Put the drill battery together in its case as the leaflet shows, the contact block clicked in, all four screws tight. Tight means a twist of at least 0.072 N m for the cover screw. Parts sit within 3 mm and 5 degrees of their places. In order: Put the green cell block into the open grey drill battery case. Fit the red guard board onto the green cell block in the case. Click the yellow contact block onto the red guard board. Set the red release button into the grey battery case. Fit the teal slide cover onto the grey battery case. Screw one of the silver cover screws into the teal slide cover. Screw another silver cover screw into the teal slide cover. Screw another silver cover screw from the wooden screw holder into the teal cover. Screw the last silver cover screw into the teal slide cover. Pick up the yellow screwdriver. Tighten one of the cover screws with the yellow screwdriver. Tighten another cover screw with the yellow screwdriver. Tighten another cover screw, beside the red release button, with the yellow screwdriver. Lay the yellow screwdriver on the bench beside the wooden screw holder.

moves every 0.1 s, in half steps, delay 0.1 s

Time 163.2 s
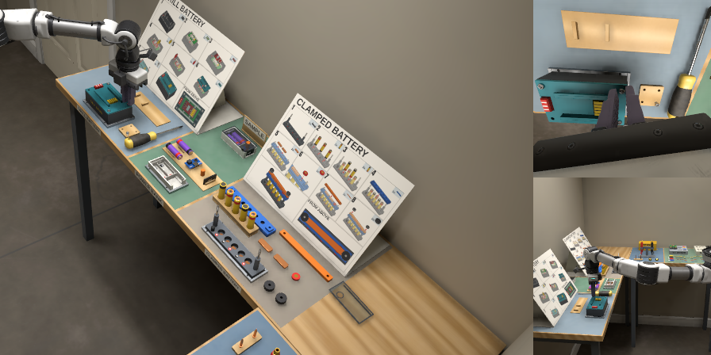C543 R435758589499600501593501463013e344702581

R500500500500394500500e504492499
R500500500500396500500
R500500500500396500500e500488498
R500502500500396500500
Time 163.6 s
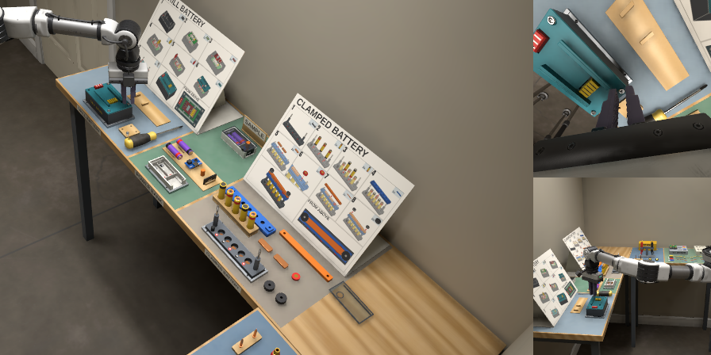C543 R434758588499600501592501540013e344700581

R500500500500396500500e501490498
R500500500500396500500
R500498500500396500500e501488498
R500500500498394500500
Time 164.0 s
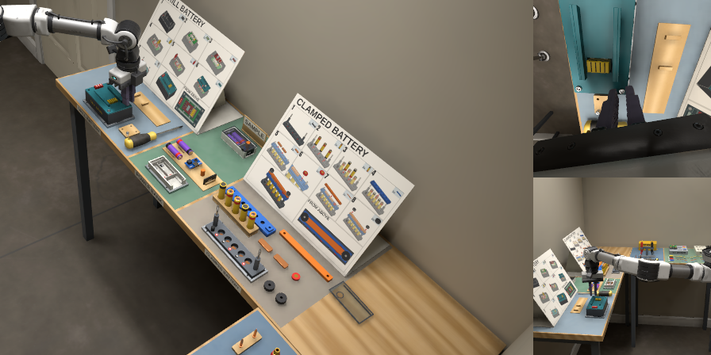C543 R434758589499600501537500593013e344698580

R500500500498394500500e501490498
R500500500500396500500
R500498500500396500500e499482496
R500500500500396500500
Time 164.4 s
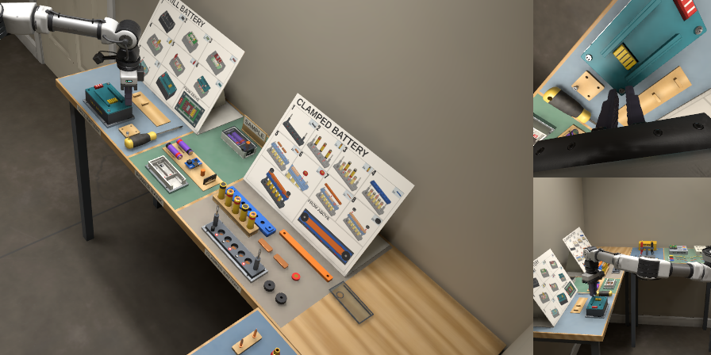C543 R434757589499600501461499592013e344696580

R500500500500396502500
R500502500500396500500e503490497
R500500500500396500500
R498500500500396500500e501484496
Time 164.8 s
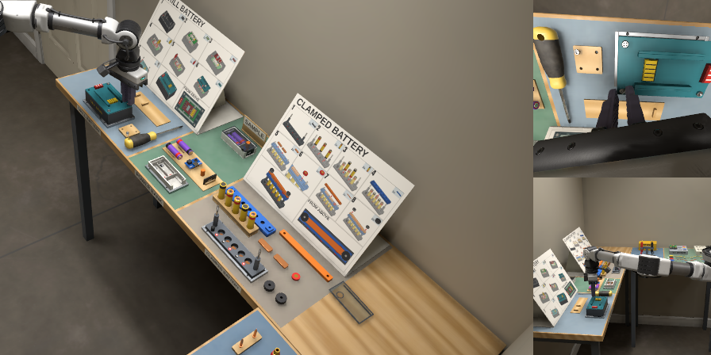C543 R434758589499600501407498538013e345693579

R500500500500394500500
R500502500500400500500e502480493
R500510498500422500500
R500516500500450500500
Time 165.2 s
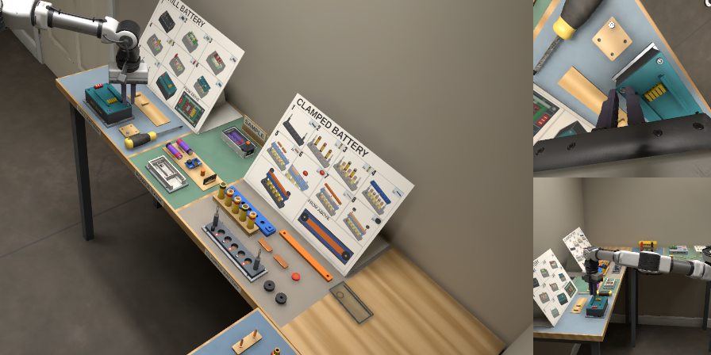C543 R434758589498600501406499465013e345690578

R500514500500476500500
R500506500500492500500
hold
R500502500500500500487
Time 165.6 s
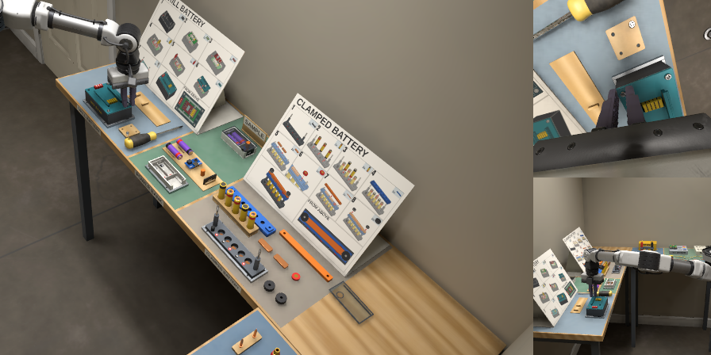C543 R434760589499600501414499450013e345690578

hold
hold
hold
hold
hold
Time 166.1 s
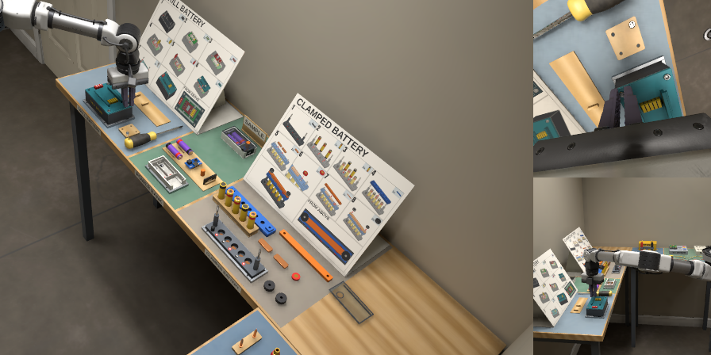C543 R434760589499600501414499450008e345690578

R500502502500508500500
R500502502500546500500
R500502500500588500500e497512505
R500502500500608500500
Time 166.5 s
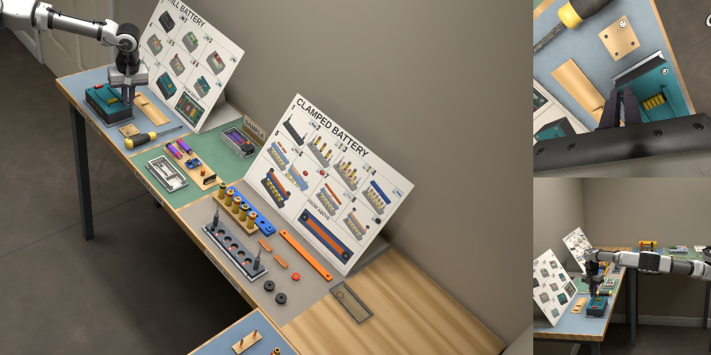C543 R434760589499600501402499481008e345692579

R500502500500612500500e499514504
R500502502500612500500
R500502502500610500500e499516504
R500502502500610500500
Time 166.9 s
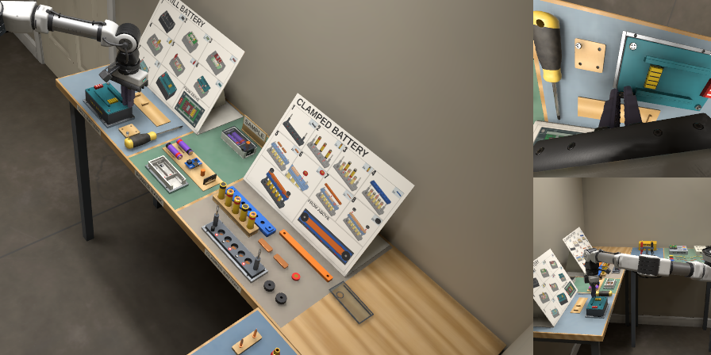C543 R434760589499600501420498559008e345695580

R500502502500612500500e499510502
R500502500500612500500
R500502500500610500500e499510502
R502502500500610500500
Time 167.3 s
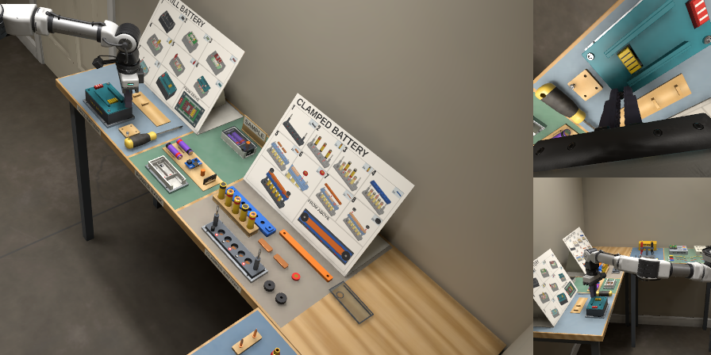C543 R434760589499600501489499599008e344698580

R502502500500612500500e500512502
R500502500500612500500
R500502500500612500500e500510502
R500502500500612500500
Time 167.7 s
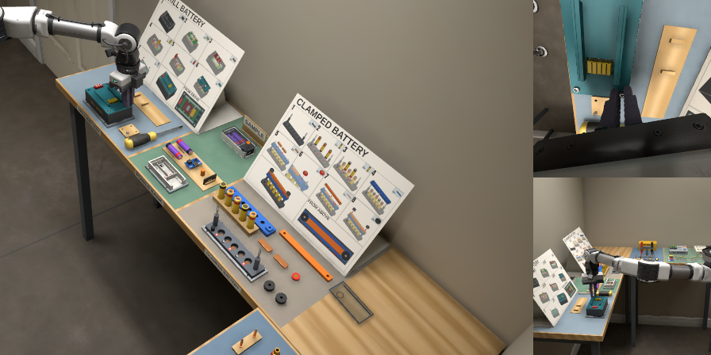C543 R434760589499600501567500575008e344700581

R500502500500610500500e500510502
R500502500500610500500
R500502500500612500500e498504500
R500502500500612500500
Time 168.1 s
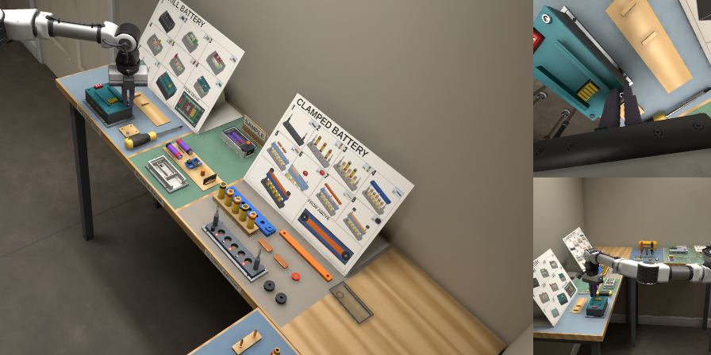C543 R434760589499600501600501491008e344702581

R500502500500610500500e502508501
R500502500500610500500
R500502500500612500500e498504500
R500502500500612500500
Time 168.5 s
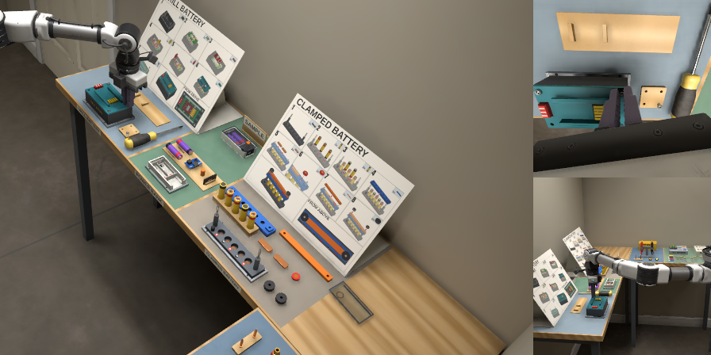C543 R434760589499600501560501420008e344704581

R500502500500604500500e498504500
R500502500500564500500
R500502500500524500500
hold
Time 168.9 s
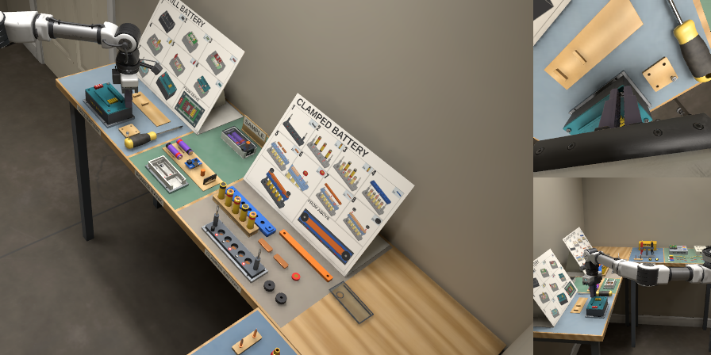C543 R434760589499600501525501403008e344705581

hold
R500502500500498500510
R500502500500498500505
hold
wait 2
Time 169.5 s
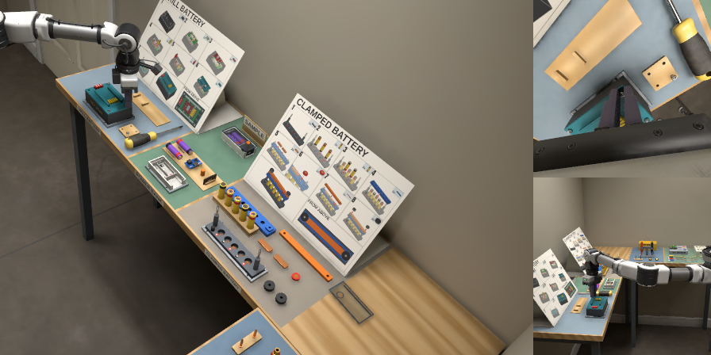C543 R434760589499600501525501403018e344705581

hold
R500500500500496500500
R500492500500482500500
R500484500500464500500
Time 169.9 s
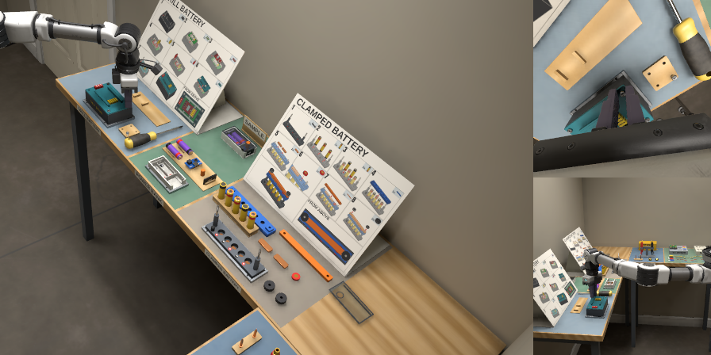C543 R434760589499600501530501405013e344704581

R500486500500434500500e500486498
R500494500500410500500e500486498
R500498500500398500500
R501500498498396500500
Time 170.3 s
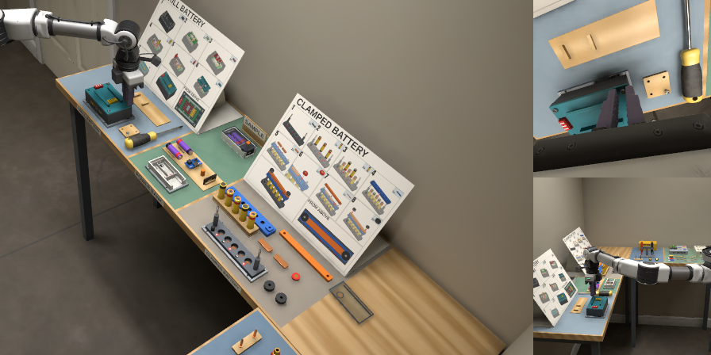C543 R434758589499600501573502431013e344702581

R500502494498396500500e504496499
R501504487498396500500
R500504492500396500500e498488499
R498502500500394500500e500488498
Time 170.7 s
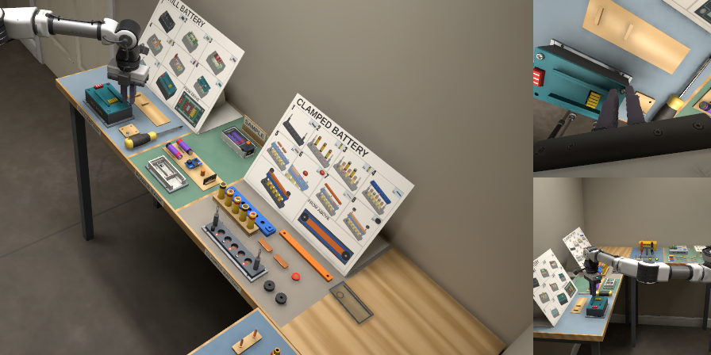C543 R435758588499600501599501512013e344701581

R499500502500394500500
R500500500498396500500e500492498
R502500500500396500500
R502498500500396500500e501488498
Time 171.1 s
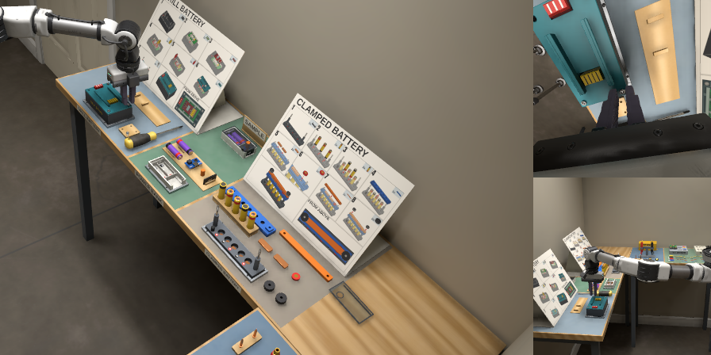C543 R434758589499600500569501572013e344699581

R500500500500396500500
R498500500500394500500e501486498
R500500500500394500500
R500498500500396500500e501490498
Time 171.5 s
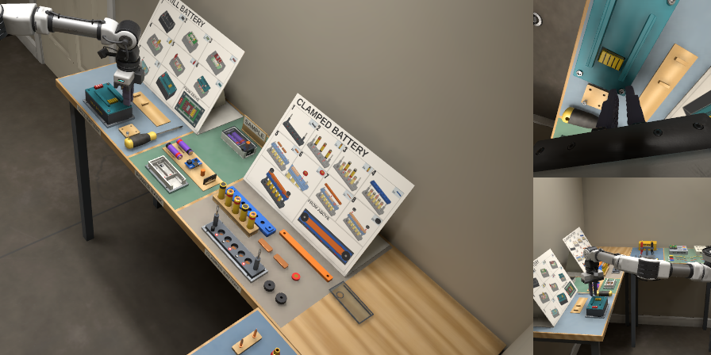C543 R434758589499600501498499600013e344696580

R500500500500396500500e501490498
R500500500500396500500e503484495
R500500500500396500500
R500500498498396500500e503486495
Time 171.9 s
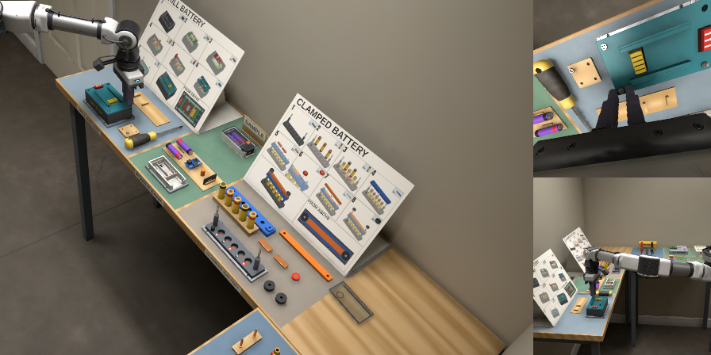C543 R434757589499600501428498570013e345694579

R499502494498396500500
R500500500500396500500e501484496
R500502500500396500500
R500502500500400500500e503486495
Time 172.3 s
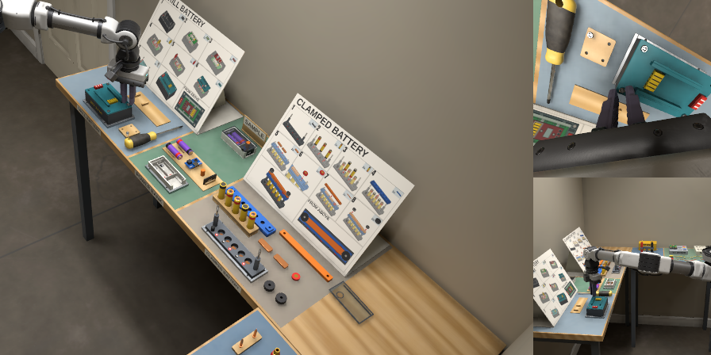C543 R434758589499600501400499499013e345691578

R500510498500422500500
R500516500500448500500
R498514500498474500500
R500506500
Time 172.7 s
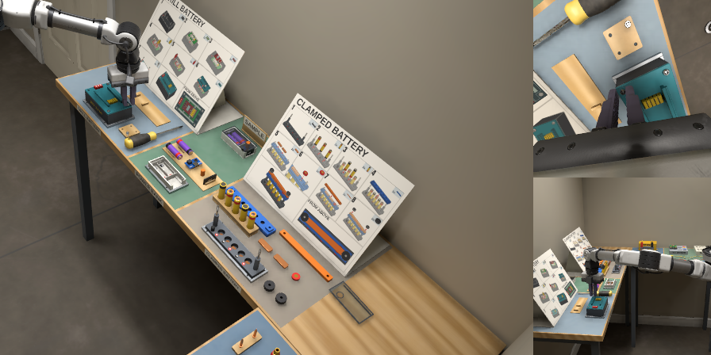C543 R434760589498600501413499450013e345690578

hold
R500502500500500500487
hold
hold
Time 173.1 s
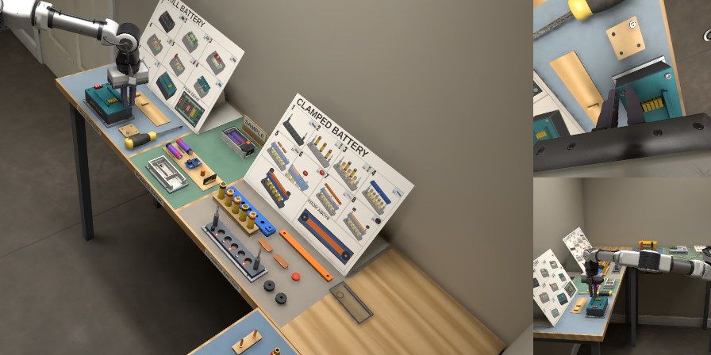C543 R434760589499600500414499449008e345690578

hold
R500502500500508500500
R500502500500548500500e500502500
R500502500500588500500
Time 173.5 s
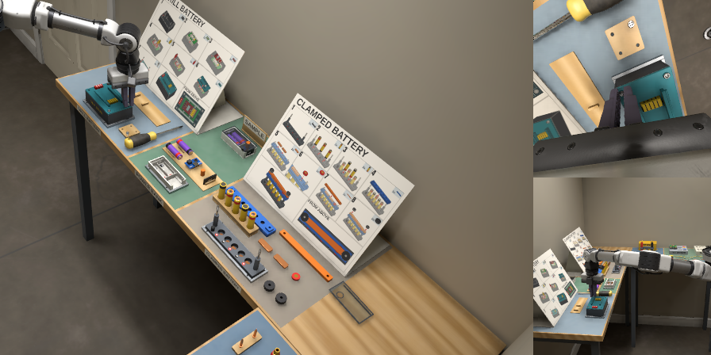C543 R434760589499600500408499462008e345690578

R500502500500608500500e497514505
R500502500500612500500
R500502500500612500500e497514505
R500502500500612500500
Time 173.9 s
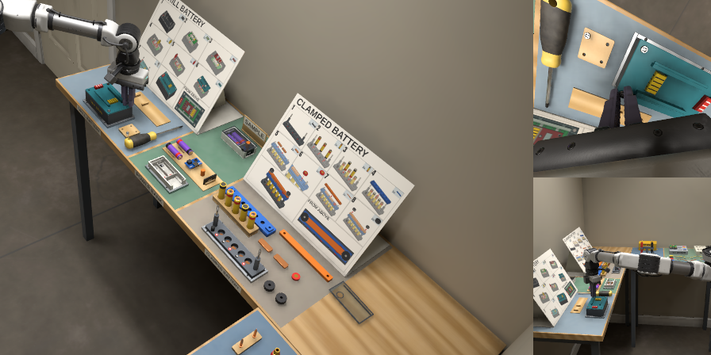C543 R434760589499600501409499541008e345694579

R500502500500612500500e499516504
R500502500500612500500
R500502500500612500500e499516504
R498502500500612500500e497508503
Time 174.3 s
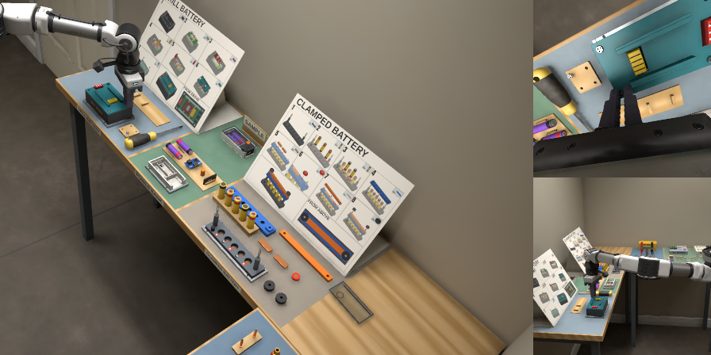C543 R435760588499600501469499595008e345697580

R498502500500610500500
R500502502500610500500e500510502
R500502502500612500500
R500502500500612500500e499510502
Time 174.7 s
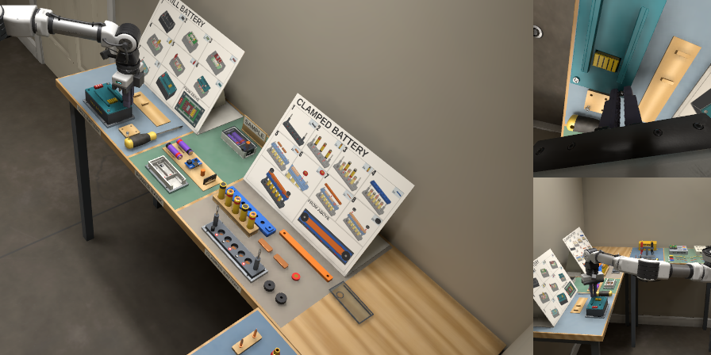C543 R434760589499600501549500587008e344699581

R500502500500610500500
R500502500500610500500e500510502
R500502502500612500500
R500502502500612500500e502510501
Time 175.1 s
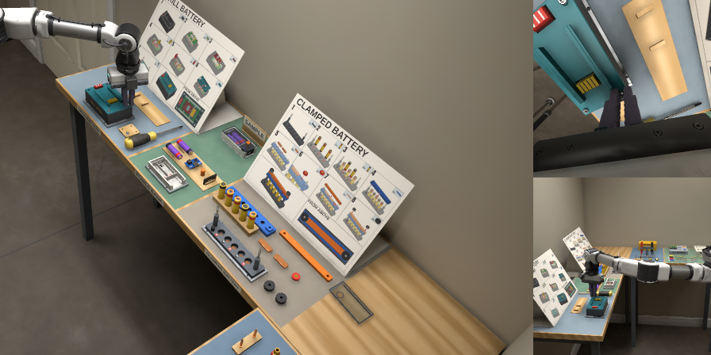C543 R434760588499600501597501522008e344702581

R500502502500612500500
R500502502500612500500e498504500
R500502502500610500500
R502502501500610500500e500506500
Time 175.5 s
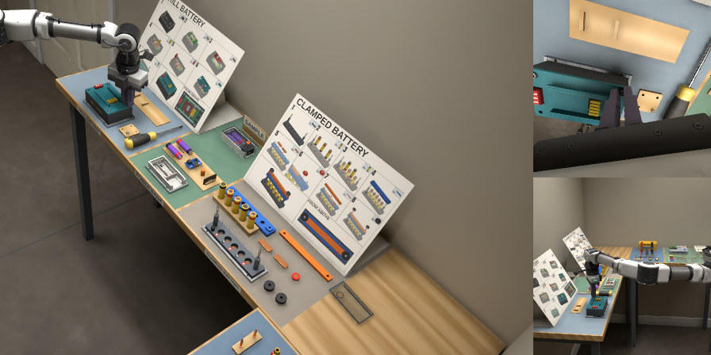C543 R434760588499600501582502443008e344703581

R502502501500612500500
R502502500500604500500e500506500
R502502500500566500500
hold
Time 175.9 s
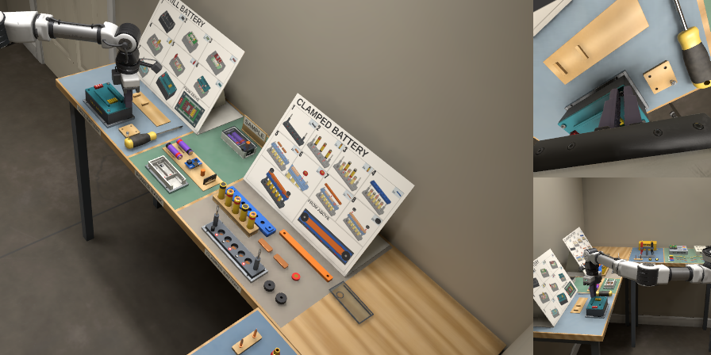C543 R434760589498600501526501403008e344704581

hold
hold
R500502500500500500510
R500502500500500500505
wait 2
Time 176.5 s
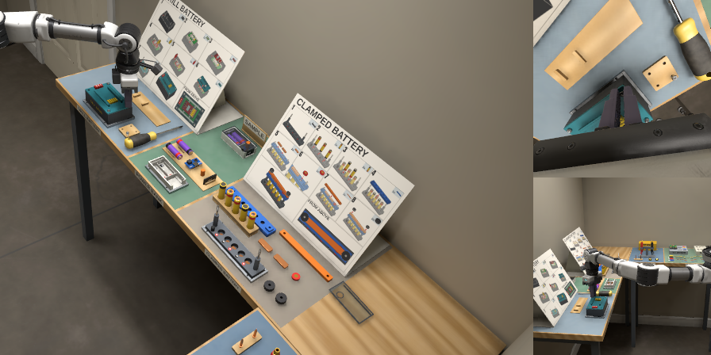C543 R434760589498600501526501403018e344704581

R501492498
R501474498
R505466478500476500500
R509476444500434500500e505478495
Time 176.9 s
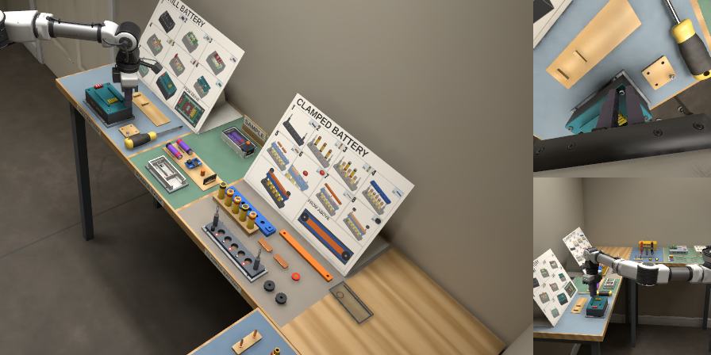C543 R435757588498600501528501404013e345703581

R511488437500404500500e509480494
R507496461500392500500e505482495
R502500485500390500506e503490497
R502500491500392500500e500492498
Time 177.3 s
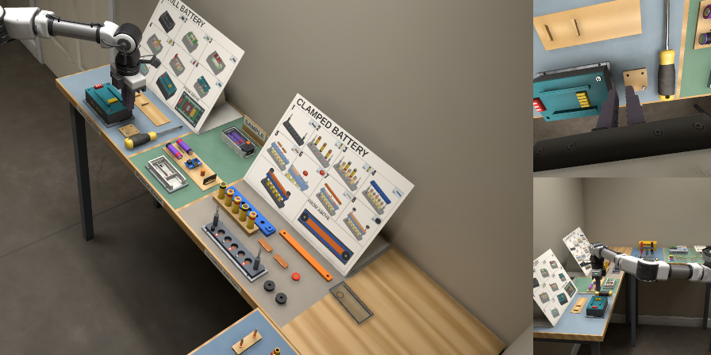C543 R436754578499600501589502454013e346699580

R501500489500392500500e501490498
R501500489500392500500e499484496
R500502492500392500500e499484496
R502500491500392500500e499486496
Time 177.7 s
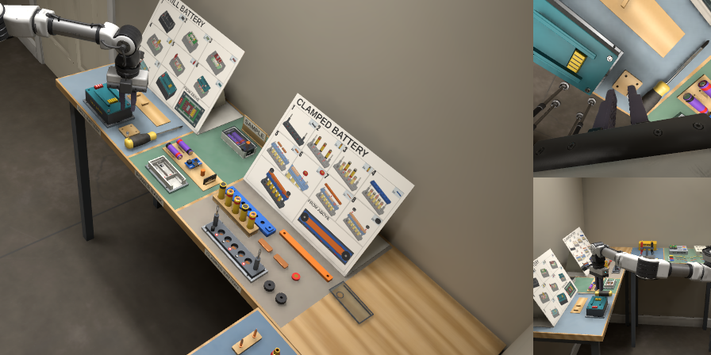C543 R436754576499600501598501522019e346696579

R501500489500392500500e503490497
R501500489500392500500e501484496
R501500489500392500500e503484495
R501500489500392500500e503486495
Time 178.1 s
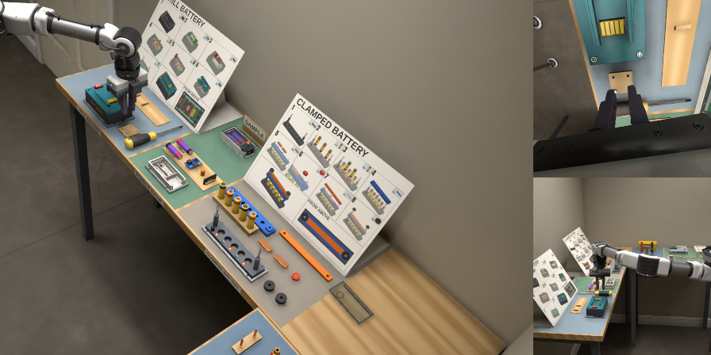C543 R437754574499600501551500586019e346693578

R501502489500392500500e500482494
R502500491500392500500e504482493
R501500489500392500500e504482493
R501500489500392500500e504482493
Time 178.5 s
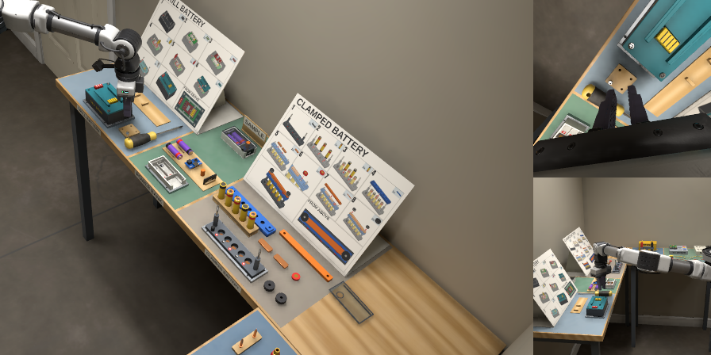C543 R437755571499600501464499593019e347689577

R502500491500392500500e504478491
R501500489498392500500e503490495
R502512485500416500500e503514503
R503534479500458500500
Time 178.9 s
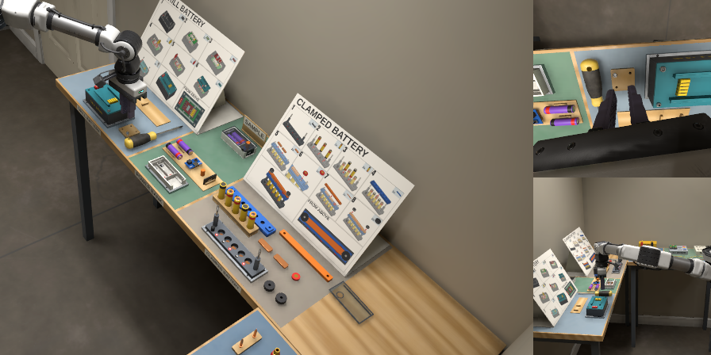C543 R437755569498600501413498549019e348688576

R503544481
R501538489
R501524498
R500512500
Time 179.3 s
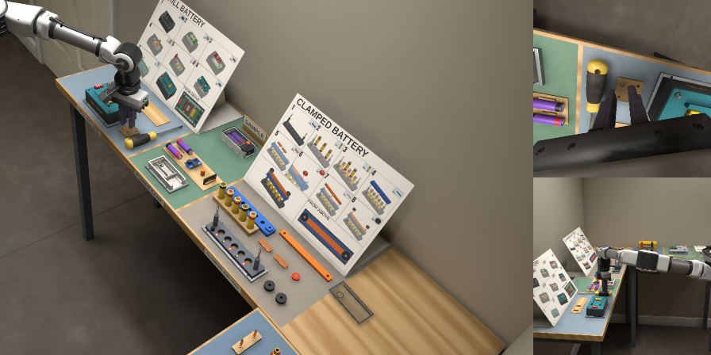C543 R438763566498600501408498540019e349692577

hold
hold
hold
R500510500
R500522500
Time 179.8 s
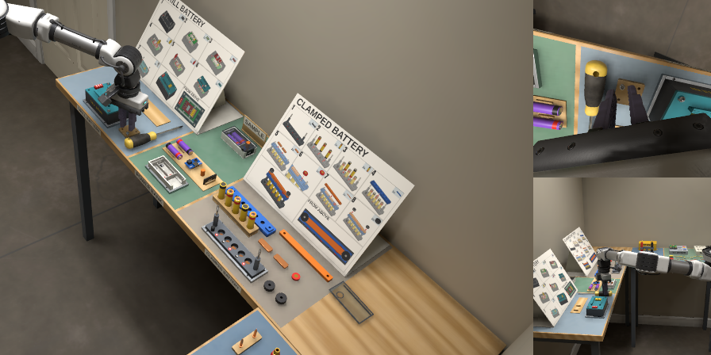C543 R438764566499600501408498540019e349693577

R500528500
R500524500500500498500
R500514500
hold
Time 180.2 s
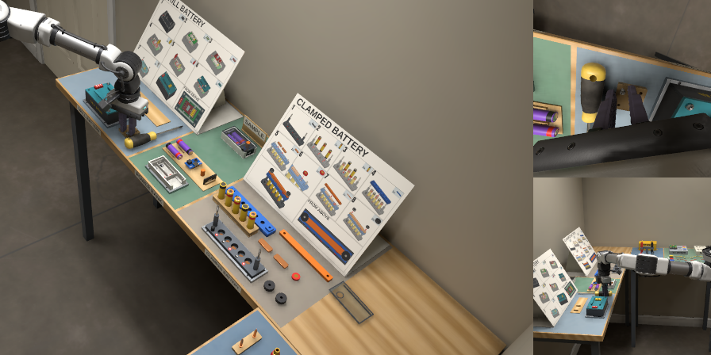C543 R438769566499600500408499540019e349696578

hold
R500500500500500500481
hold
hold
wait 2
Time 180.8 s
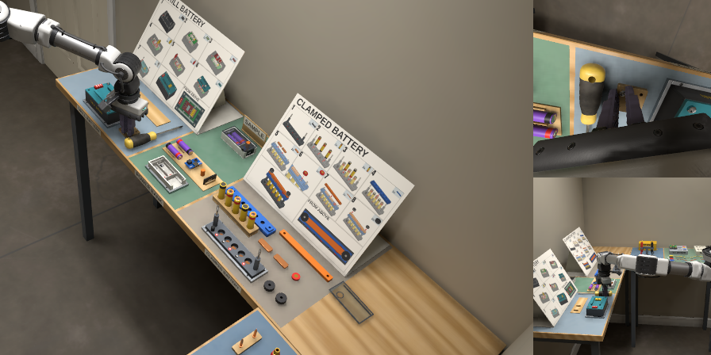C543 R438769566499600500408499540008e349696578

hold
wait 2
R500480500e499484496
R498456500e499472494
R498434500e494466493
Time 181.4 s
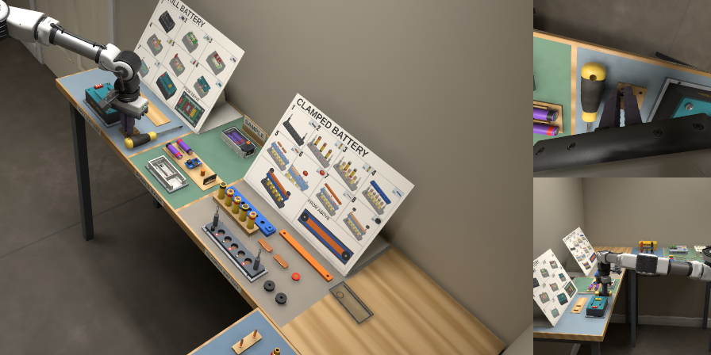C543 R438763566499600501408499540008e349693577

R494428508500494500500e490464494
R473440525500460500500e470470503
R450460548499424502500e449492517
R437480559498408500500e435496521
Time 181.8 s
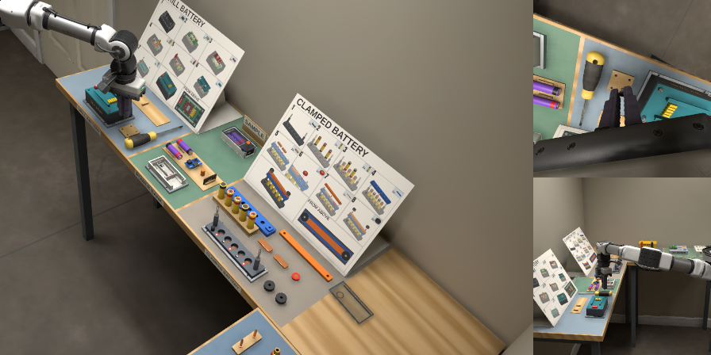C543 R430752573499600500400499503008e342687578

R432496565500406500500e429502522
R428500568500406502500e429508520
R428502568499406502500e431498513
R428502568500406500500
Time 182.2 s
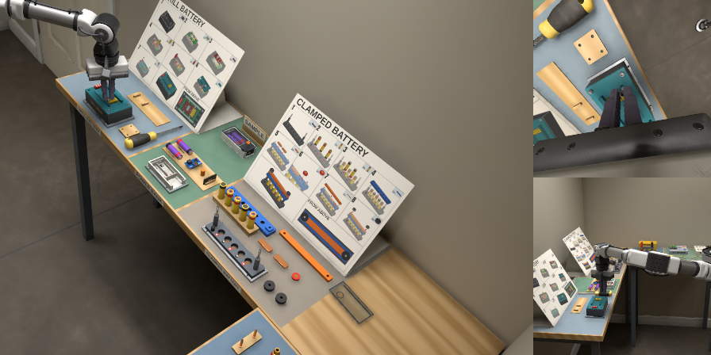C543 R415752588499600500422499437008e327687582

R430500565500406500500
R439500559500404500500e448482499
R449504550500412502500e462480495
R469512531500446502500
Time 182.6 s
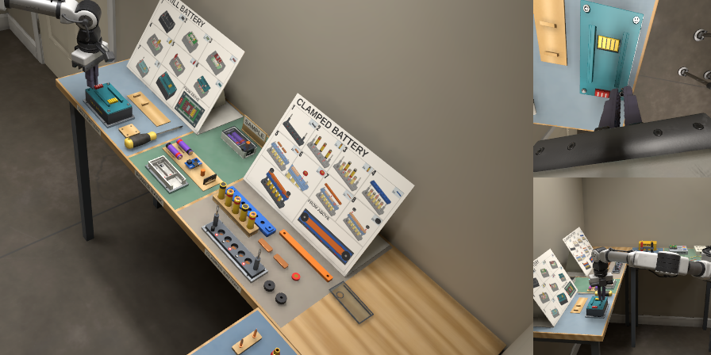C543 R404752599499600500472500404008e315684582

R487520514500480500500
R497516503
hold
hold
